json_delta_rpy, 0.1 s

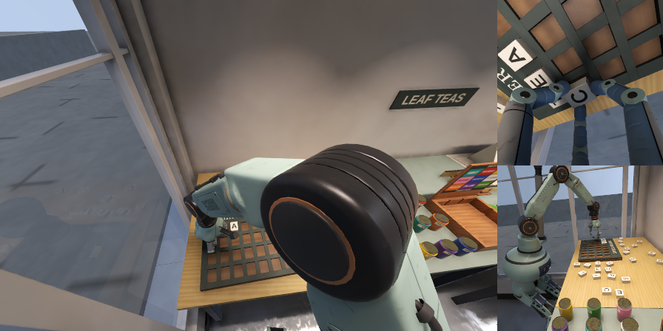R 321 386 64, 5 7 -100, -71 71 1, 31, tips 0 -24 146, 21 12 146, -20 12 146. Base. Camera 62 220 671, 74 9 -66, 12 -99 0

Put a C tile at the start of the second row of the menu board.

{"arm": {"position": {"x": -1.0, "y": 1.5, "z": -0.6}, "rotation": {"roll": 0.2, "pitch": -0.1, "yaw": 0.4}, "grip": 0.12}}
